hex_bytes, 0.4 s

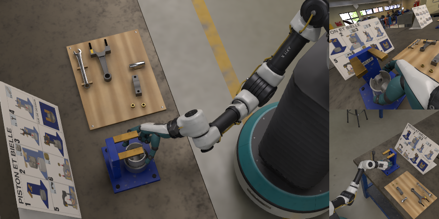R -40 1672 671, -49 65 -58, -77 0 64, 78, tips 15 0 125, 24 93 125, 6 94 126, -10 40 63, -21 39 57. Base. Camera 1751, 3 90 44, 100 -3 0

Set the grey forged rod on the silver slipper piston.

7F88076028008008002F78008008007F47FC8018008008008008008007FB801813800800800
